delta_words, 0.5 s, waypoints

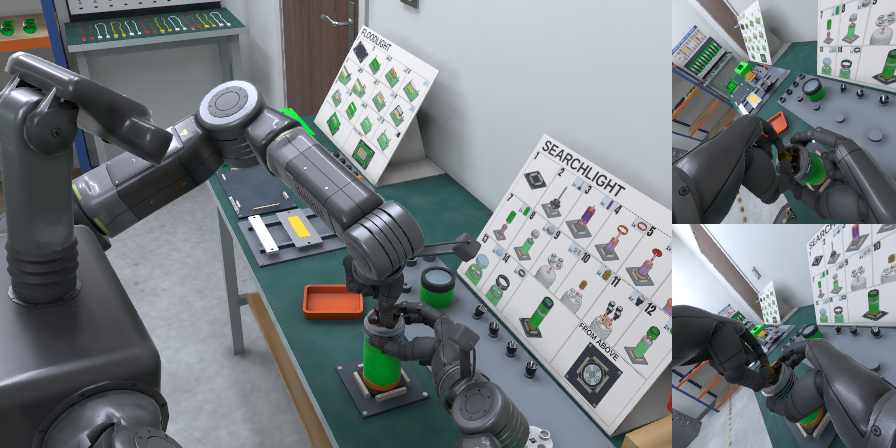R 74 619 707, -80 25 54, 55 -2 83, 49, tips 19 16 124, 28 80 125, 6 80 125, -10 43 56, -22 42 51. L 66 595 715, 1 100 0, 3 0 -100, 4, tips 17 -33 106, 18 -59 108, 7 -45 63, -10 -43 56, -22 -42 51. Base. Camera 1533, 0 53 85, 100 0 0

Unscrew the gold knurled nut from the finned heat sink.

R down 7 near 1 tipnear 1 close 15t502548481i493474494m500474492r500499500l500500500 L near 1 ccw 38 close 3t501500500i500501500m500500501r500500500l500500500 B500500500
